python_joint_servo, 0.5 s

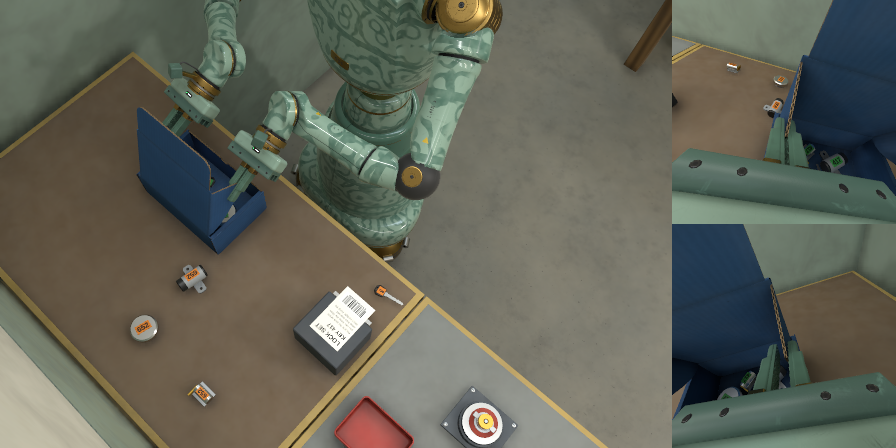R joints 34 20 -49 110 10 -84 -100, 569 -99 157, 90 4 -44, 2 -100 -3, 13. L joints 58 27 -80 110 26 -106 -60, 553 103 155, 89 11 -44, 13 -99 2, 2. Torso joints 365. Base. Camera 800 675 1324, -28 -29 -91, -73 68 0
right.servo_j([0.602, 0.357, -0.861, 1.911, 0.179, -1.465, -1.738])
right.gripper.move(0.013)
left.servo_j([1.011, 0.478, -1.405, 1.923, 0.446, -1.850, -1.044])
left.gripper.move(0.002)
torso.move(0.365)
base.move(0.000, 0.000, 0.000)

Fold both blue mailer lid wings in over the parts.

right.servo_j([0.444, 0.406, -1.003, 1.767, -0.648, -1.119, -1.311])
left.servo_j([0.884, 0.442, -1.606, 1.765, -0.128, -1.835, -0.758])
left.gripper.move(0.000)
